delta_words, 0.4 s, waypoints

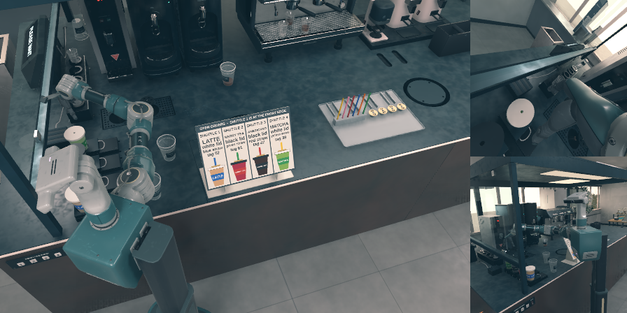R -739 1147 1231, -1 100 0, -65 -1 76, 96, tips 15 -12 123, 23 102 126, 6 106 125, -10 41 66, -21 39 60. Base. Camera 1438, 0 77 64, 100 0 0

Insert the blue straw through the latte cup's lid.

R right 19 up 64 away 6 tipnear 1i500504498m500500500r500500500l500500500 B500500500
